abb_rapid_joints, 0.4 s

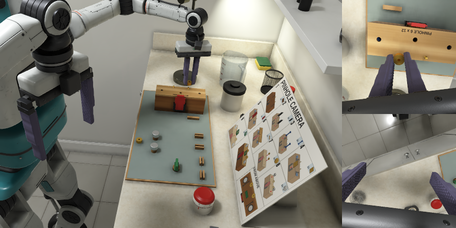R joints 132 48 -87 114 -49 108 -90, 312 -195 332, 0 0 -100, 29 96 0, 128. L joints 110 66 -109 84 98 -90 132, 480 451 126, 0 0 -100, -90 -44 0, 20. Torso joints 363. Base. Camera 612 -649 789, -14 79 -60, 97 23 8
T_ROB_R: MoveAbsJ [131.7,48.3,-87.4,113.5,-49.3,108.0,-90.4], vmax, fine, tool0;
T_ROB_R: g_MoveTo 128.0;
T_ROB_L: MoveAbsJ [109.7,66.1,-108.5,83.9,97.7,-90.4,132.4], vmax, fine, tool0;
T_ROB_L: g_MoveTo 20.4;
Set_torso [362.8];
Set_base [0.0,0.0,0.0];

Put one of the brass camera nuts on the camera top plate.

T_ROB_L: MoveAbsJ [108.0,66.3,-108.7,84.2,97.2,-88.5,132.4], vmax, fine, tool0;
T_ROB_L: g_MoveTo 0.0;
Set_base [-0.1,0.0,0.0];
